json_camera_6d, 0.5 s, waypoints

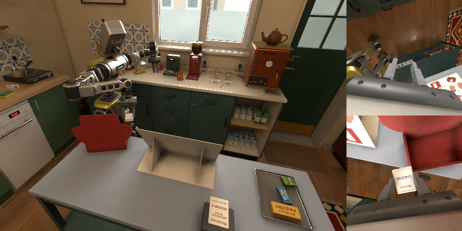R -290 0 1108, 1 95 33, -99 6 -15, 50. L -150 -382 1463, 10 92 38, 71 20 -68, 36. Base. Camera 800, 3 -84 -54
{"right": {"position": [-0.290, 0.000, 1.108], "rotation": [0.158, 0.321, -0.934, -0.987, 0.062, -0.146], "gripper": 0.050}, "left": {"position": [-0.150, -0.382, 1.463], "rotation": [0.700, -0.341, 0.627, 0.706, 0.201, -0.679], "gripper": 0.036}, "base": [0.000, 0.000, 0.000]}

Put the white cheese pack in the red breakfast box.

{"right": {"position": [-0.347, 0.081, 1.055], "rotation": [0.149, 0.189, -0.971, -0.989, 0.056, -0.140], "gripper": 0.047}, "left": {"position": [-0.150, -0.382, 1.463], "rotation": [0.700, -0.341, 0.627, 0.706, 0.201, -0.679], "gripper": 0.036}, "base": [0.000, 0.000, 0.000]}
